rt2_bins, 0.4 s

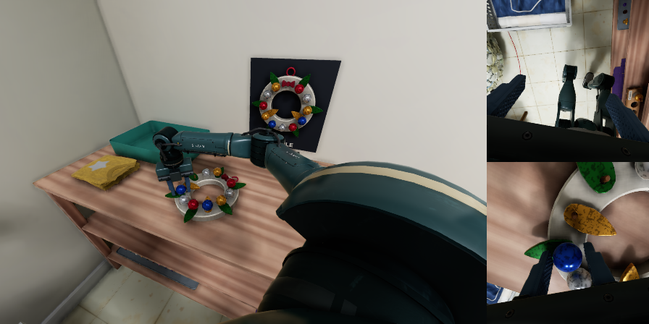R 563 -281 49, 0 1 -100, -52 -86 0, 43. L 362 206 346, 0 0 -100, 0 -100 0, 110. Base. Head -50 35. Camera 86 -68 504, 53 -63 -57, -77 -64 0

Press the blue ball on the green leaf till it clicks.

0 128 128 154 128 128 128 155 128 128 128 128 128 128 0 128 128 128 128 128
